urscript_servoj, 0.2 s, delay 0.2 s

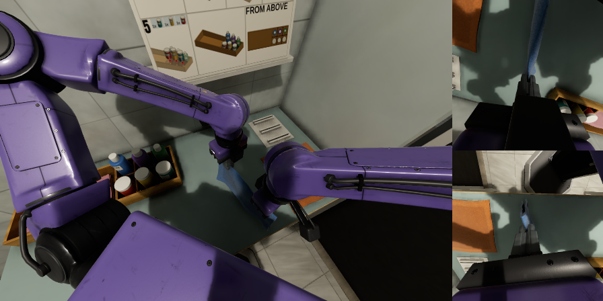R joints 137 23 70 133 -34 -76 56, 274 -24 958, 0 0 -100, -85 53 0, 4. L joints 143 38 51 129 -35 -79 -30, 362 119 958, 1 0 -100, -85 53 -1, 4. Torso joints 684. Base. Head 22 54. Camera 118 28 1390, 55 22 -81, 38 -93 0
servoj([2.3936, 0.4049, 1.2157, 2.3129, -0.5897, -1.3258, 0.9842]) # right
rq_move(243) # right
servoj([2.5041, 0.6624, 0.8896, 2.2522, -0.6138, -1.3733, -0.5221]) # left
rq_move(243) # left
set_torso([0.684])
set_base([0.000, 0.000, 0.0000])
set_head([0.3856, 0.9421])

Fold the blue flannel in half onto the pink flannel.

servoj([2.4285, 0.4548, 1.2559, 2.2894, -0.4898, -1.4187, 0.9126]) # right
rq_move(250) # right
servoj([2.5709, 0.6784, 0.9149, 2.2405, -0.5092, -1.4506, -0.4570]) # left
rq_move(247) # left
set_base([0.000, 0.000, -0.0002])
